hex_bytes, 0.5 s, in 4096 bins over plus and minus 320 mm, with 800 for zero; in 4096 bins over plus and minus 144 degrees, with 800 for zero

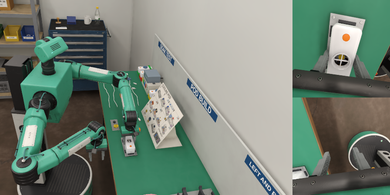R -178 1055 979, 1 100 0, -97 0 -23, 55. L -5 1125 1201, 0 100 0, -97 0 -23, 55. Base. Camera 1167, 5 54 84, 100 -10 0

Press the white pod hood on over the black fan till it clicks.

7FF8027FF8008008007FB8037FF7F8800800800976800800800
